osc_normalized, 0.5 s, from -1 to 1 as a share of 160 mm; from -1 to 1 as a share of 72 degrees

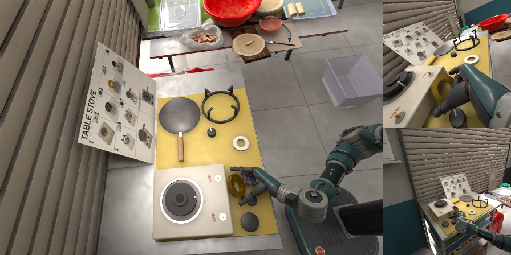R 541 -207 896, 86 -4 -51, -3 -100 2, 71, tips 15 -12 123, 15 105 124, 6 43 74, -9 40 65, -21 39 60. Base. Camera 638 -76 1622, 1 -47 -88, -97 19 -12

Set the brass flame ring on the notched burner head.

[-0.001, 0.012, 0.004, -0.008, -0.007, 0.000, -0.19, 0.000, 0.031, 0.005, 0.000, -0.066, 0.007, 0.000, 0.000, 0.000, 0.000, 0.000, 0.000, 0.000, 0.000, 0.000, 0.000, 0.000, 0.000]
